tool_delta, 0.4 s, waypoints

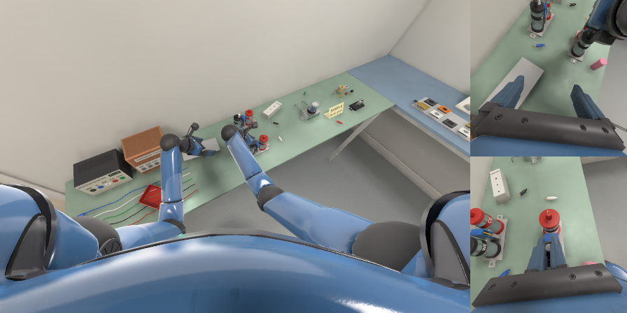R 100 712 520, 55 74 38, 56 0 -83, 13. L -143 674 453, 46 77 45, 70 0 -72, 94. Base. Camera 832, 0 86 51, 100 0 0

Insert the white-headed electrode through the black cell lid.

R500500499500500500515 L500500500 B500500500
